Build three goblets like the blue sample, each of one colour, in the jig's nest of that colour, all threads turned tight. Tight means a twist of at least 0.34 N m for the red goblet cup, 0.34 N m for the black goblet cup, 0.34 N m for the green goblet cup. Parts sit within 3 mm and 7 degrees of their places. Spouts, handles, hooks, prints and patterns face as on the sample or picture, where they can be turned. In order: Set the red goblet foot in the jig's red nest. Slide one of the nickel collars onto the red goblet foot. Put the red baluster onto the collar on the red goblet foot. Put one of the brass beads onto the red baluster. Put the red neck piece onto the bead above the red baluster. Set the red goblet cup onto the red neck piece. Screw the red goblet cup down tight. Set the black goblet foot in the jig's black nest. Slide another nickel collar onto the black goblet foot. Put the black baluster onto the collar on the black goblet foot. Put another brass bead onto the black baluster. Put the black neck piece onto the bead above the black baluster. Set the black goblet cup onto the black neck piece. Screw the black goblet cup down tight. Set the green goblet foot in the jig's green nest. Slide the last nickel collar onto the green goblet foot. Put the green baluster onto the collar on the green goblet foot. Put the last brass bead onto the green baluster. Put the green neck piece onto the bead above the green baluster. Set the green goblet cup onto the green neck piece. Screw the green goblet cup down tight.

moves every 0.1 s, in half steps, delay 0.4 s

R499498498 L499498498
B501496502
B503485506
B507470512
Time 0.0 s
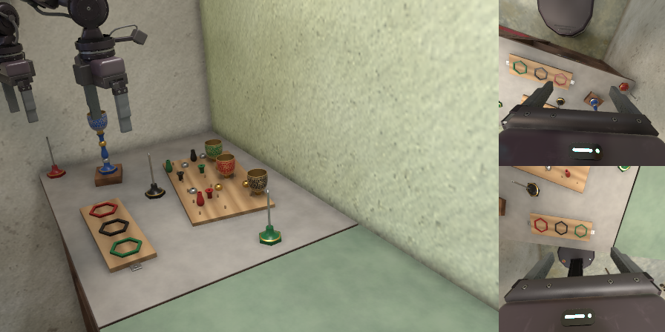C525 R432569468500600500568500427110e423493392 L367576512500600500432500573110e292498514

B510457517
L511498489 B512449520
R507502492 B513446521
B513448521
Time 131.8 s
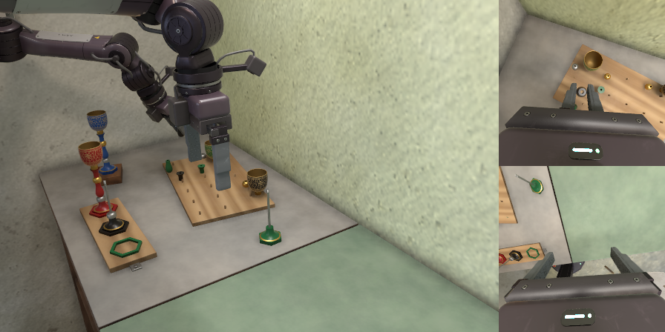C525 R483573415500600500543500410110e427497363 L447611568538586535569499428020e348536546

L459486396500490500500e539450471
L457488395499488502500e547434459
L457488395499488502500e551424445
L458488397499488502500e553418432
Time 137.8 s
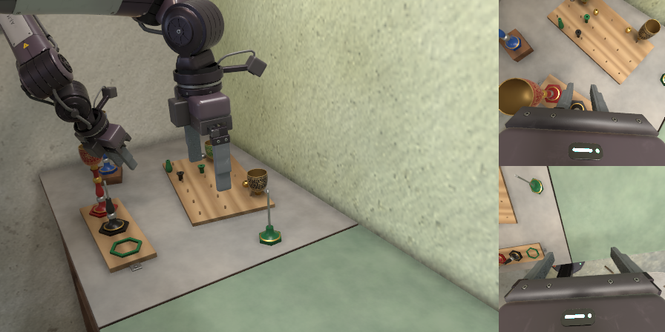C525 R484573415500600500543500410110e427497363 L427607505526586544586500449032e368501514

L562518584501504498500e508568534
L564518584501504498500e514568526
L563520585501504498500e521558512
L564520584501504498500e525556502
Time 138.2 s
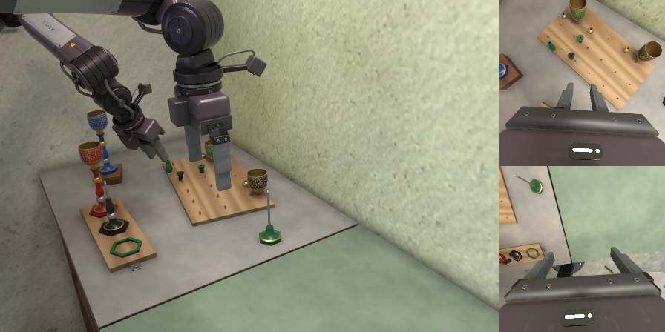C525 R483573415500600500543500410110e427496363 L442611524527586543584500446032e368514527

L565518582499504497500
L562520580499504497500
L559522573501504498500e548552472
L543530550e541558474
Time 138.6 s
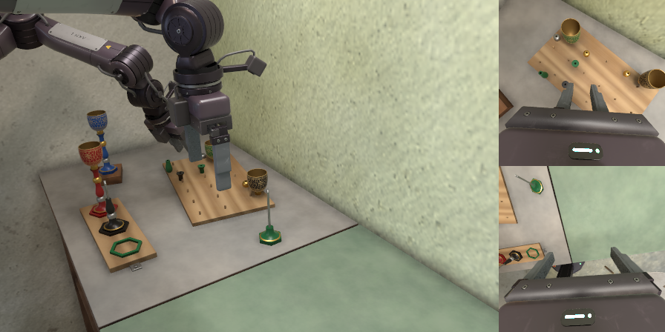C525 R483573415500600500543500410110e427497363 L456616543528586543583501444032e370528533

L522536524501502498500e529546481
L508524506e519524486
hold
hold
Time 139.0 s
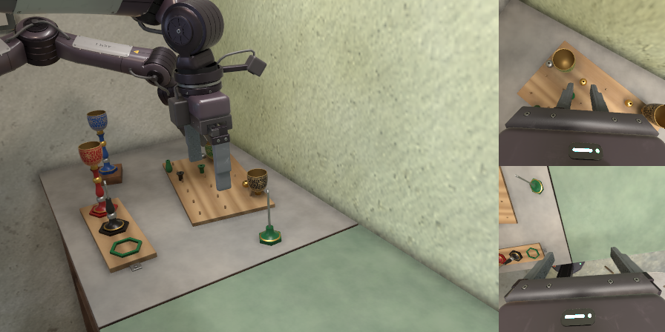C525 R483573415500600500543500410110e427497363 L470620562530586542581500442032e378538530

hold
L498498499
hold
L499508497
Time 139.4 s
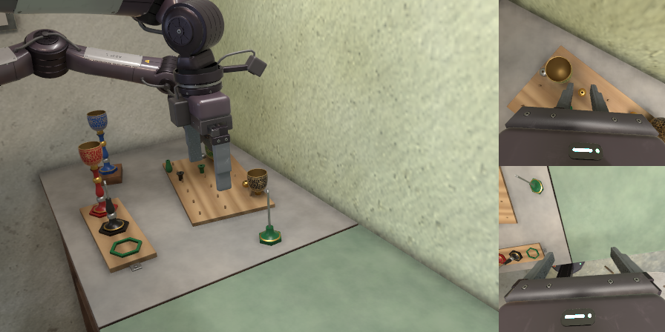C525 R483573415500600500543500410110e427496362 L473626565530586542581500441032e381543528

L499526497
L499540497
L498544496
L497538498
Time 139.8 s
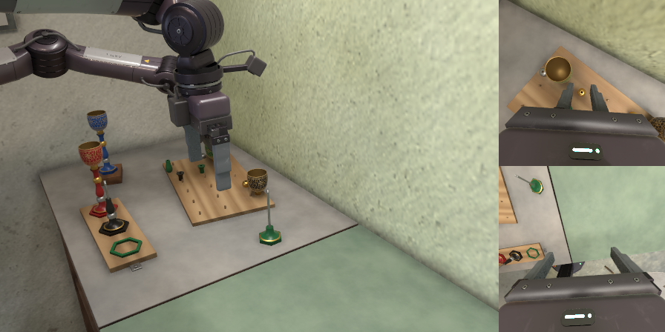C525 R483573415500600500543500410110e427496363 L473626565530586542581500441032e381543528

L497530498
L496518499
hold
hold
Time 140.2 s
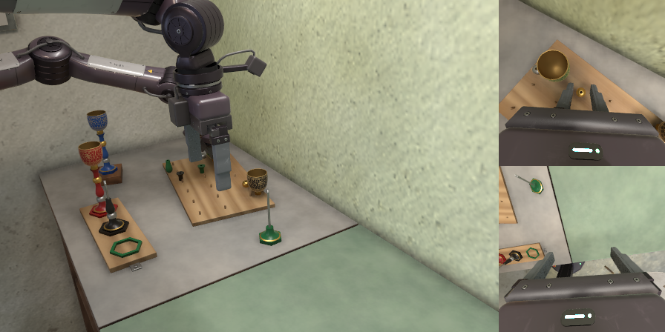C525 R483573415500600500543500410110e427496363 L474632565530586542581500441032e383548527

L497498498
hold
hold
hold
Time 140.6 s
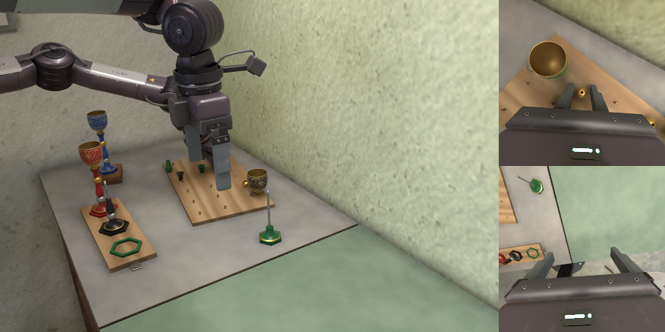C525 R483573415500600500543500410110e427496363 L474638565530586542581500441032e383550526

L497498498
hold
L497498498
hold
hold
L497498498500500500483
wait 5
L496498499500500500494
hold
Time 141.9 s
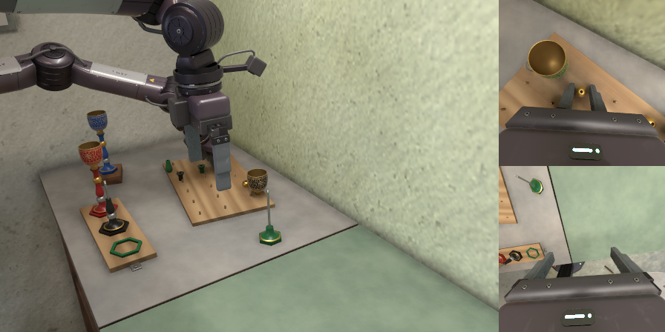C525 R483573415500600500543500410110e427496363 L474638565530586542581500441028e383550526

hold
L498498499
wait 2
L497472498
L492446494
L478432476
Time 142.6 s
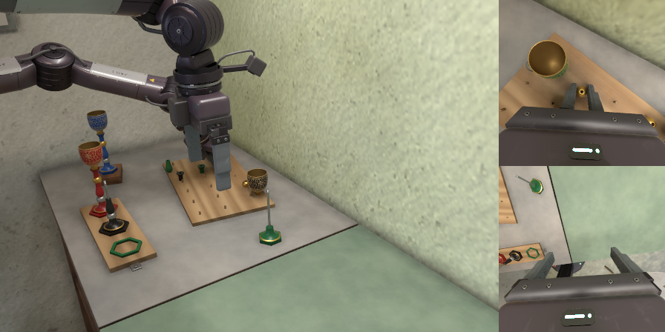C525 R483573415500600500543500410110e427496363 L474638565530586542581500441021e383550526

L460432452
L445444435
L437462422e461462522
L434474415
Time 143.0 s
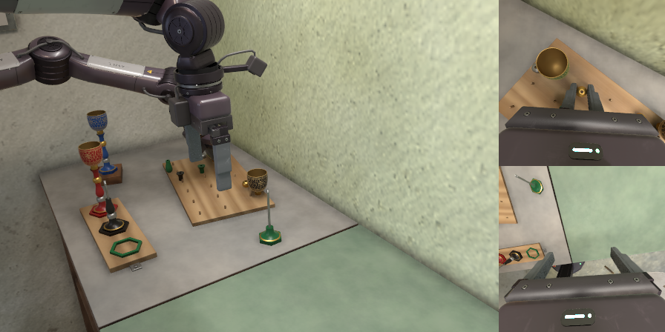C525 R484573415500600500543500410110e427496363 L473631564530586542581500441021e382547528

L432474414
L432474414
L432474414e487478501
L435472413e496456488
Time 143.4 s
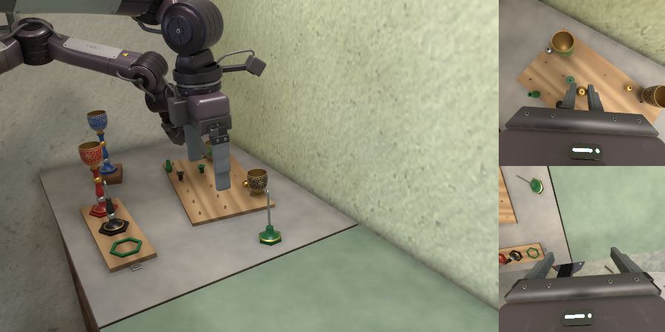C525 R483573415500600500543500410110e427497363 L463621551531585542581500441021e372537535

L433472412e503436473
L431474413499500502500e506428463
L432476414e507432457
L432474414e509430446
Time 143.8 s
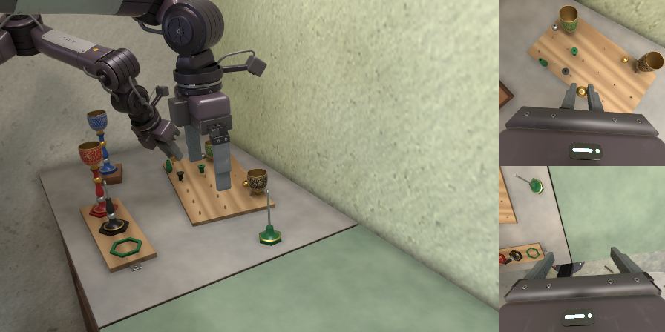C525 R483573415500600500543500410110e427497363 L447614530531585542581500441021e366531537

L432474414e509430439
L434474415e506428430
L438478420e501430423
L450492438e506458441
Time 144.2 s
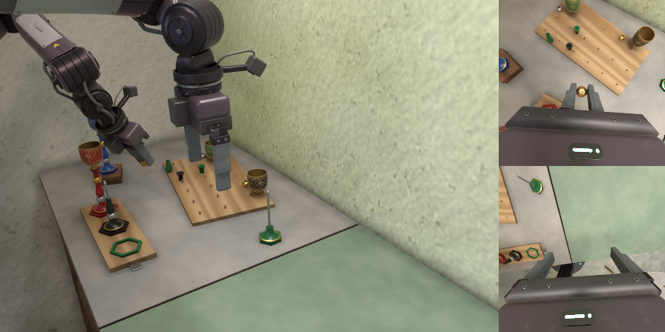C525 R483573415500600500543500410110e427497363 L433608511531586541580500440021e366516530

L466508461e515488467
L483512482
hold
L497500501
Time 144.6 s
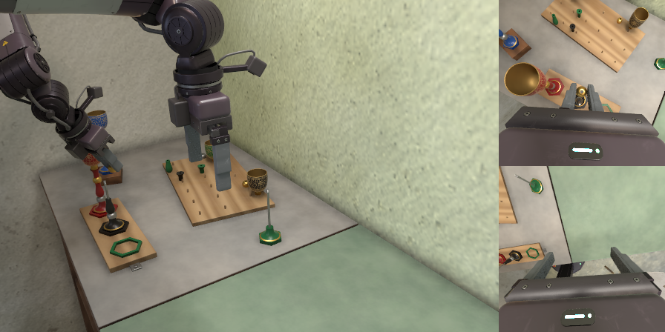C525 R483573415500600500543500410110e427497363 L420604495531585542580500440021e367500515

L496498499
hold
L496500499
L497504501
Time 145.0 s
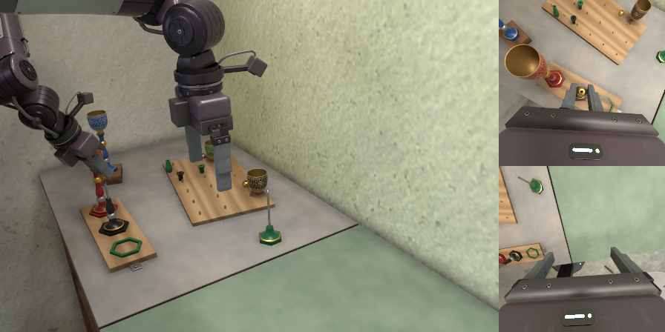C525 R484573415500600500543500410110e427497363 L416605489530586541580500441021e369498510

L497508501
L497510501
L497514501
L497520501
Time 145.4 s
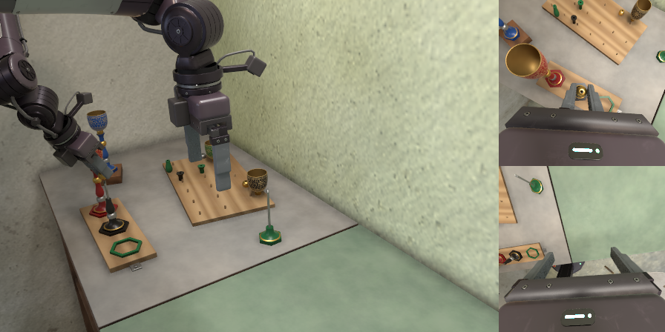C525 R483573415500600500543500410110e427497363 L416605489531586541580500441021e369498511

L497532501
L497540501
L498538499
L498530499
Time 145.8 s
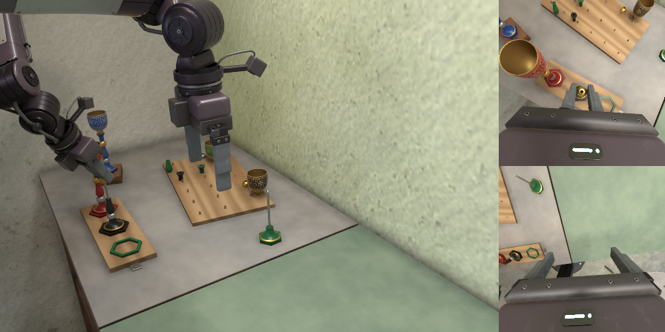C525 R483573415500600500543500410110e427497363 L416608489530586541581500441021e371500510

L497516501
L496504499
hold
hold
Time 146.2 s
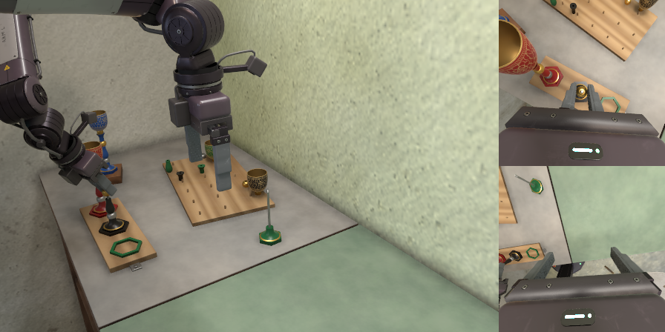C525 R484573415500600500543500410110e427497363 L416617489530586541581500441021e376504509

hold
hold
L497500501500500500511
hold
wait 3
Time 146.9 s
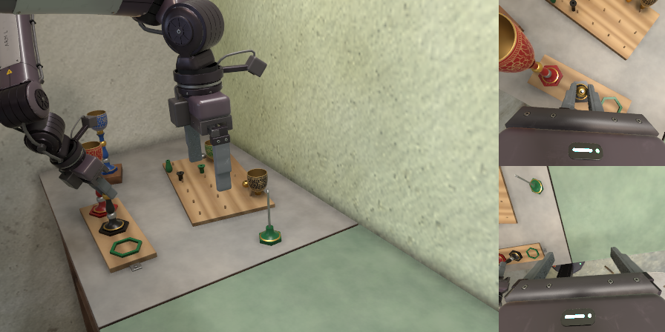C525 R483573415500600500543500410110e427497363 L416618489530586541580500441021e378506509

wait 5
L499500502
hold
hold
L497498501
hold
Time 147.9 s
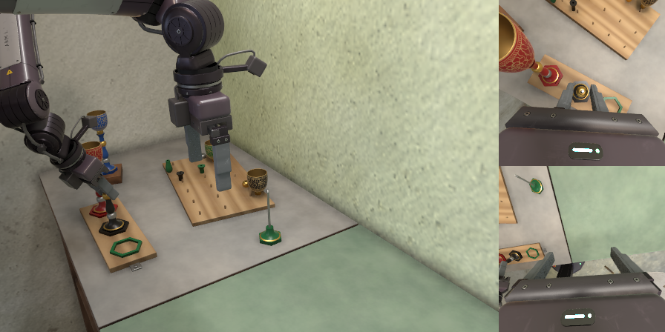C525 R483573415500600500543500410110e427497363 L416618489530586541580500441032e378506509

L497494501
L497474501
L499450502e466472508
L506434516500502500500e445466521
L516432537500506500500e434474538
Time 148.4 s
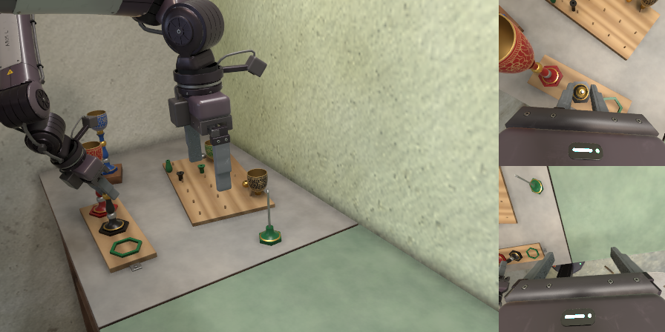C525 R483573415500600500543500410110e427497363 L416618490530586541580500441032e378506509

L531458566500512500500e439494555
L542488588500516500500e448518567
L548500597500516500500e455548583
L548500597500518500500e456572591
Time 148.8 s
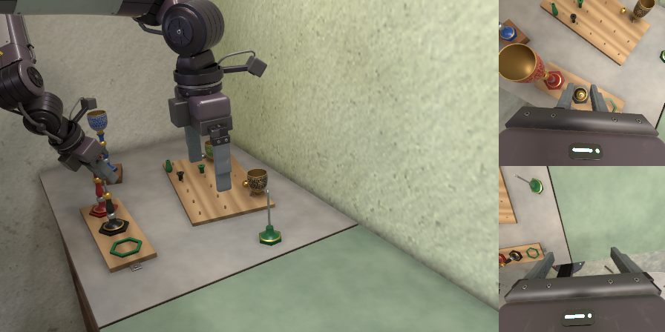C525 R483573414500600500543500410110e427497363 L417609491531586541580500440032e370500511

L546498598501518498500e455578583
L546498598501518498500e458572563
L547498596501518498500e467572550
L548502594501518498500e476562537
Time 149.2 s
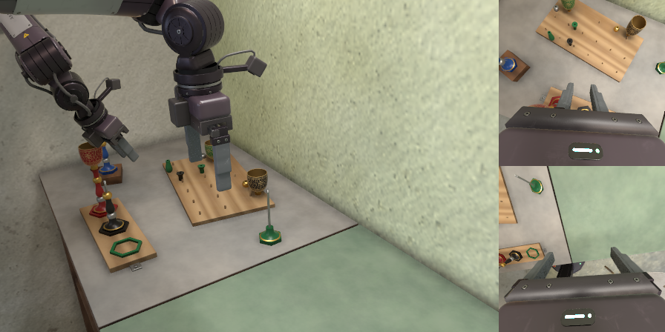C525 R483573415500600500543500410110e427497363 L426603508535586537573500432032e358504526

L547518589501516498500e490546522
L542534578501516498500e503548517
L532554557500512500500e511546512
L519568537500508500500
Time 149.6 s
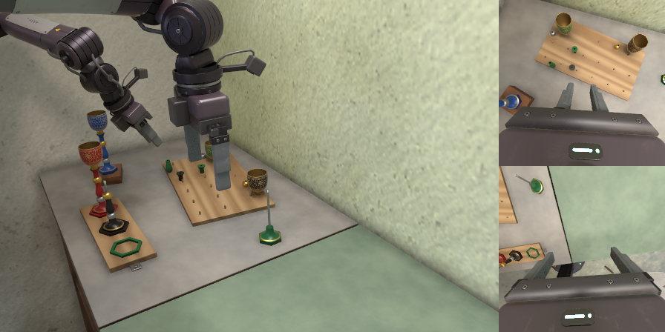C525 R483573415500600500543500410110e427497363 L438603533540586532562500422032e348520541

L510566514501506498500
L503552499
L501528496
hold
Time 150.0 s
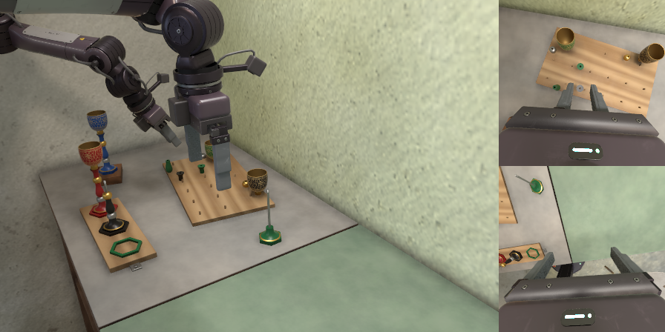C525 R483573415500600500543500410110e427497363 L446613549543586527554500416032e346531546

hold
hold
hold
hold
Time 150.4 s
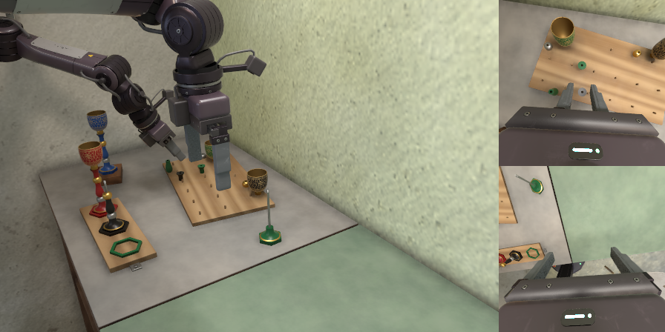C525 R483573415500600500543500410110e427497363 L447623551544586527553500415032e348536546

L499498494
hold
L499498497
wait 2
L498516499
L498534499
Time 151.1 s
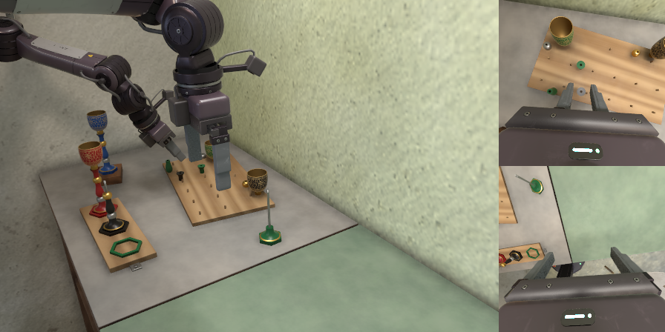C525 R483573415500600500543500410110e427497363 L448623550544586527553500415032e349536546

L499544497
L499542497
L499534497e510522499
L498524499e506526502
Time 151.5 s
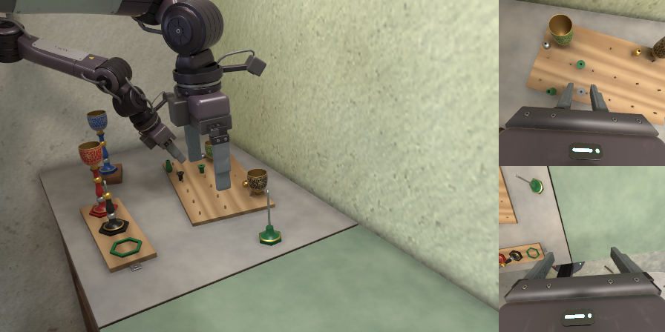C525 R483573415500600500543500410110e427497363 L448626550544586527553500415032e349536546

hold
L498500499
hold
hold
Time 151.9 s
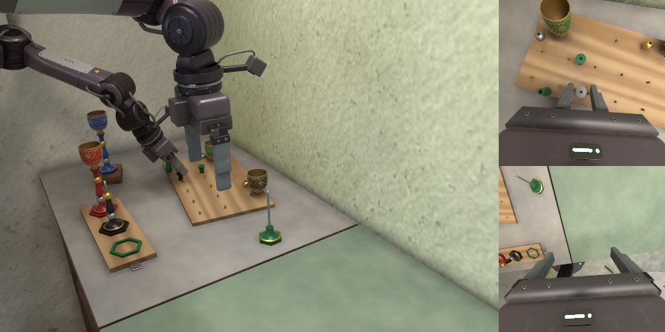C525 R483573415500600500543500410110e427497363 L448635550544586527553500415032e351541546

L498498499500500500484
hold
hold
hold
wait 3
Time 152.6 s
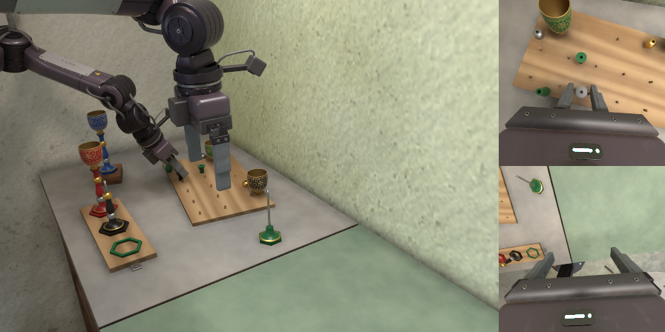C525 R483573415500600500543500410110e427497363 L448635550544586527553500415032e351543547

L498498499500500500494
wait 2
L498476499
L498450496
L496424492
L491408484
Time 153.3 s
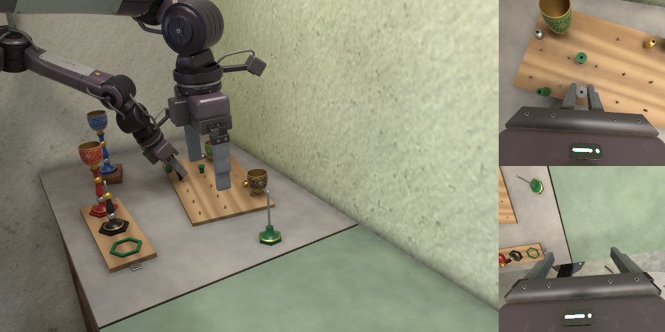C525 R483573415500600500543500410110e427497363 L448635550544586527553499415021e351543547

L480410465502496501500
L470424444502494501500e494466494
L462446427500494500500e500470493
L456466415500494500500e508476491
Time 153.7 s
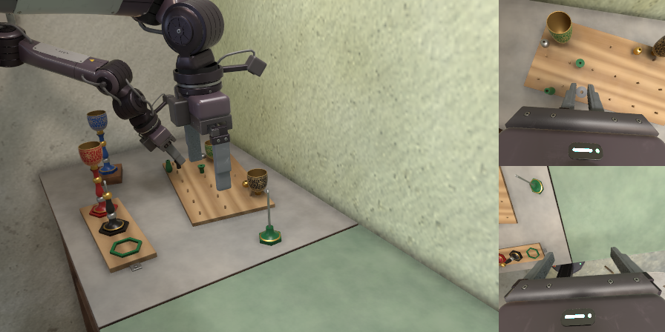C525 R483573415500600500543500410110e427497363 L447623549544586527553499415021e348539547

L454476410500492500500
L454482407499492502500
L452484406499492502500e535454473
L452482406500492500500e538426458
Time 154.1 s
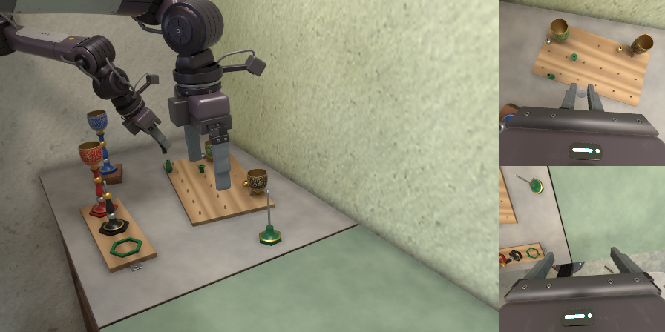C525 R483573415500600500543500410110e427497363 L442609539543586528555500417021e345532546

L453480408500494500500e539418445
L451482407499494502500e540420436
L452484410499492502500e542428430
L454488417499492502500e538432422
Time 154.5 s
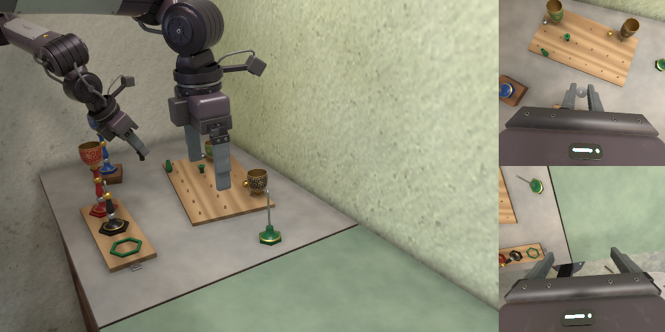C525 R483573415500600500543500410110e427497363 L431604516541585531561499421021e349525543

L467500437e532456437
L479512460500498500500e531486465
L488512482
L495504497
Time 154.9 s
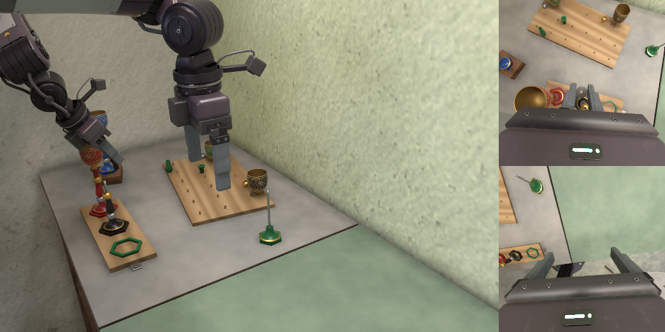C525 R483573415500600500543500410110e427497363 L420600496540585534565500424021e358507529

hold
hold
hold
hold
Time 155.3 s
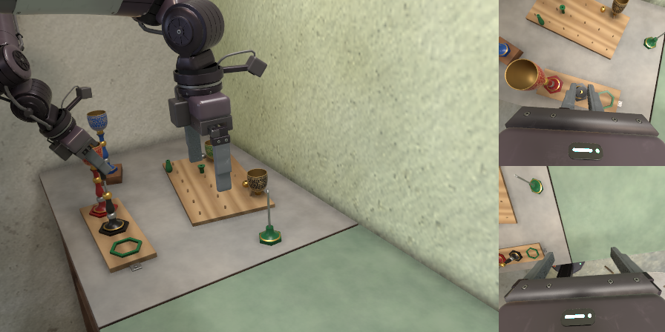C525 R483573414500600500543500410110e427497363 L417602489539585535566500425021e363502520

hold
L497500501
hold
hold
hold
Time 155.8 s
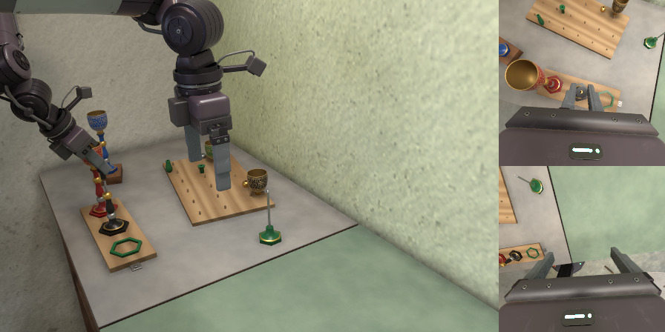C525 R483573415500600500543500410110e427497363 L417602489539586534566500425021e363502520

L496500502
L496504502
L497508501
L497510501
L497514501
L497518501
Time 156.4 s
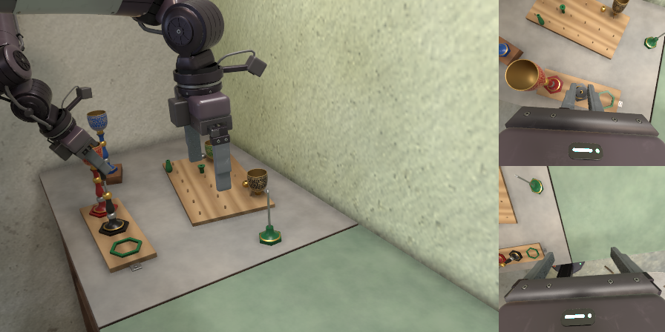C525 R483573415500600500543500410110e427497363 L416602489539586534566500425021e363502520

L498522499
L497524501
L497520501
L497516501
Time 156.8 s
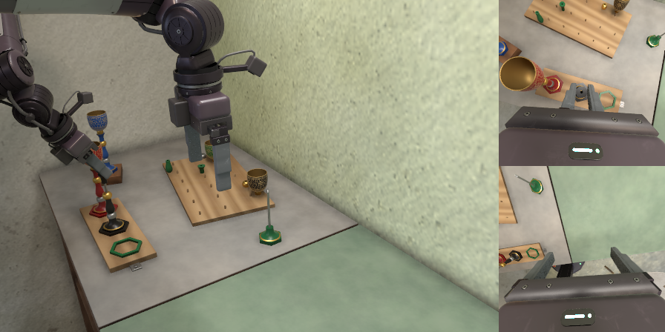C525 R483573415500600500543500410110e427497363 L416605490539586534566500425021e365503520

L497508501
hold
hold
L497500501499498502511
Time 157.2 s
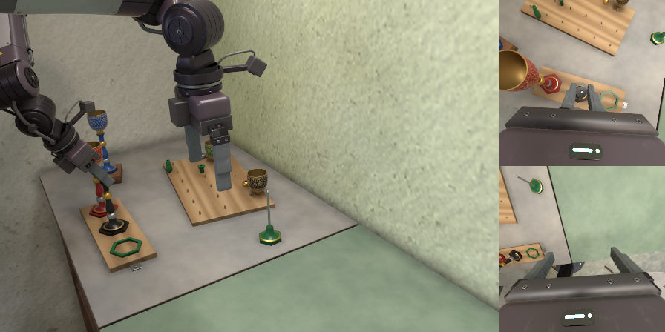C525 R483573415500600500543500410110e427497363 L416610490539586534566500425021e369506520

hold
L497500501500500500500
hold
hold
hold
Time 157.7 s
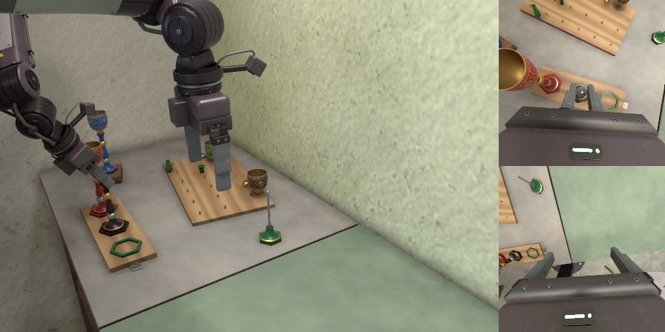C525 R483573415500600500543500410110e427497363 L416611490538586534567500426021e369506519

L498476499500500500540
L506456502500502500500
L536464514500508500500e473492516
L570486528500514500500e485508519
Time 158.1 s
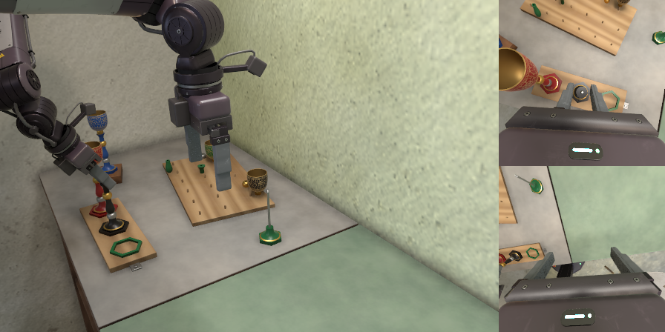C525 R483573415500600500543500410110e427497363 L416611490538586534567500426032e369506519

L589500535500518500500e498522521
L594508539500518500500e508528520
L594510539499520497500e514528514
L594510536499520497500e518540519
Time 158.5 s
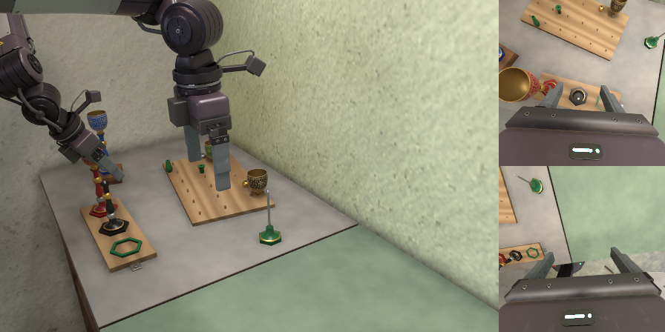C525 R483573414500600500543500410110e427497363 L422605492540586533564500423072e365504521

L594508536501520498500e524550518
L594510536500520500500e529542507
L597510535498520499500e532542502
L597510535499520497500e536548500
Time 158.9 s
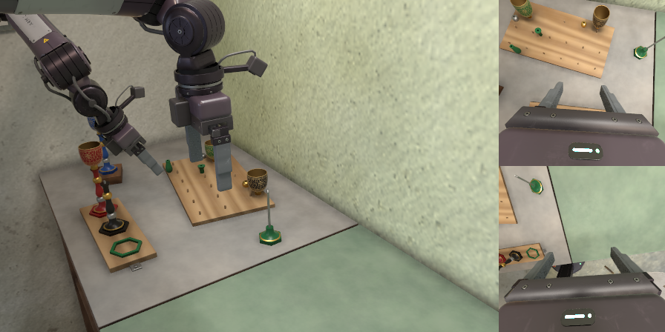C525 R484573415500600500543500410110e427497363 L444607500544586526552500414072e366509525

L595512534501518498500
L592510535501518498500
L593510533499520497500
L593510533498520499500
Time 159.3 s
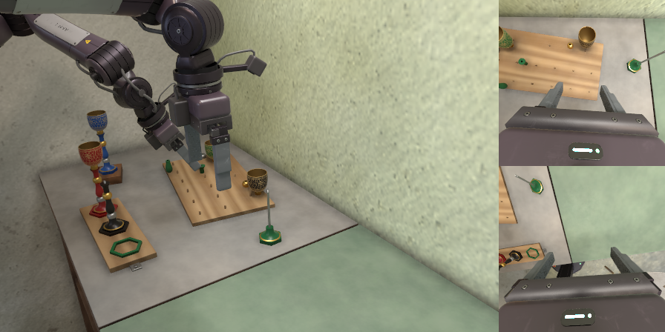C525 R483573415500600500543500410110e427497363 L463609507547586520540500408072e371518527

L592512532500520500500
L584516529501518498500
L557524519499512497500
L531530508499506497500e531564468
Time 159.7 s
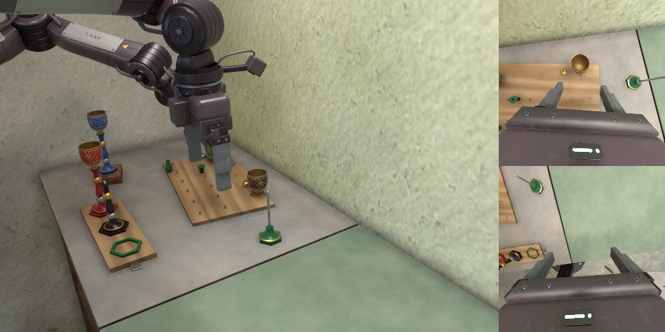C525 R483573415500600500543500410110e427497363 L487612517550586513525500403072e380526523

L511522502e520546477
L497510501500500500500
hold
hold
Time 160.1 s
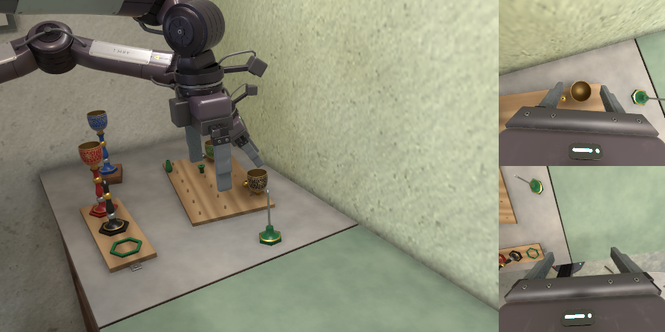C525 R484573415500600500543500410110e427497363 L503616522551586507514500401072e392537513

hold
hold
hold
L493500500
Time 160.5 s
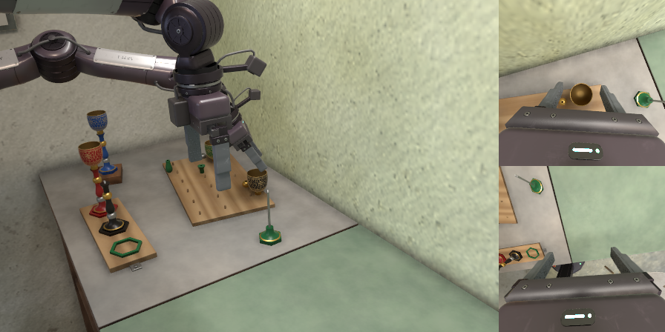C525 R483573415500600500543500410110e427497362 L504619523551586507513500401072e393542511

hold
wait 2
L496518499
L497538498
L498548499
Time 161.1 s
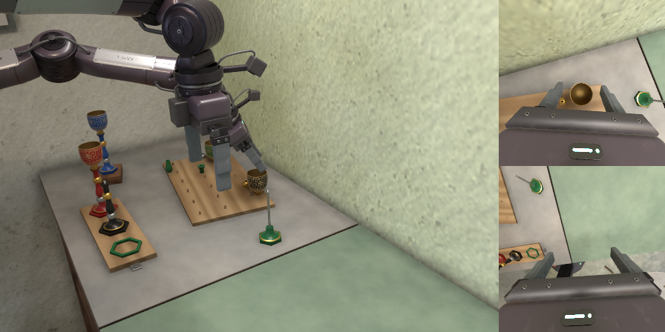C525 R483573415500600500543500410110e427497363 L504619523551586507513500401072e393542511

L498546499
L496538499
L494526501
L493512500
